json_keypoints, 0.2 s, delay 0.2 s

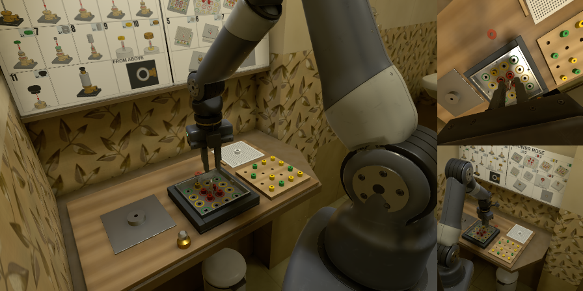R 445 -120 107, 0 0 -100, -66 -75 1, 21. Base. Camera 109 390 492, 46 -75 -47, -87 -50 -5
{"arm": {"points": [445.2, -120.0, 227.2, 458.1, -104.8, 107.1, 431.1, -135.8, 107.3]}, "base": [0.0, 0.0, 0.000]}

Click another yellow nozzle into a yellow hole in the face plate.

{"arm": {"points": [364.9, -160.3, 228.1, 377.5, -145.2, 107.9, 350.4, -176.2, 108.3]}}
